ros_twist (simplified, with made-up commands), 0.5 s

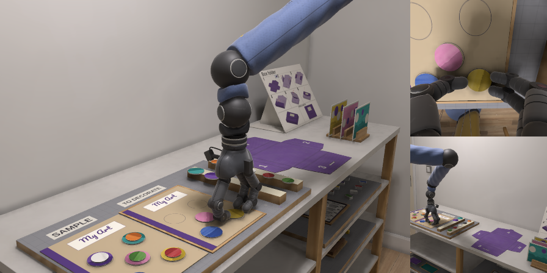R 505 -608 25, -2 -2 -100, -63 -78 3, 40, tips 0 -32 159, 15 31 160, -15 31 160. Base. Camera 544 316 495, 4 -96 -28, -100 -4 0

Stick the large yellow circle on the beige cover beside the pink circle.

twist: {linear: {x: 0.000, y: 0.001, z: -0.002}, angular: {x: 0.00, y: 0.00, z: 0.00}}
gripper: {position: 0.046}
thumb: {thumb_x: 0.000, thumb_y: -0.015, thumb_z: 0.004}
index: {index_x: 0.000, index_y: 0.012, index_z: 0.002}
middle: {middle_x: 0.000, middle_y: 0.012, middle_z: 0.002}
cmd_vel: {linear: {x: 0.000, y: 0.000}, angular: {z: 0.000}}
